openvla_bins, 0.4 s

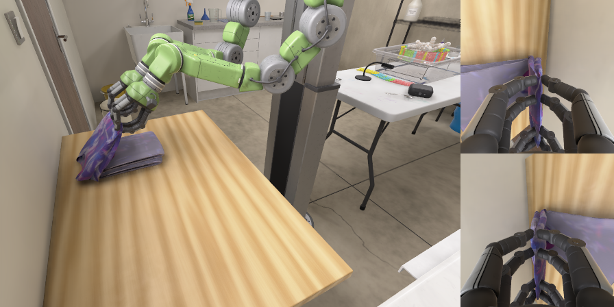R -382 -144 840, -64 76 13, 62 41 67, 1, tips 18 -11 144, 18 6 142, -18 5 142, -18 -11 145. L -327 -82 752, -64 76 13, -62 -41 -67, 2, tips 19 12 146, 18 -6 142, -18 -7 142, -18 11 145. Base. Camera 518, 1 -82 -57

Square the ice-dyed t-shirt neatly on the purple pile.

142 136 141 126 125 132 0 128 128 128 128 128 128 128 128 128 128 128 128 142 135 142 125 125 132 0 128 128 128 128 128 128 128 128 128 128 128 128 128 128 128
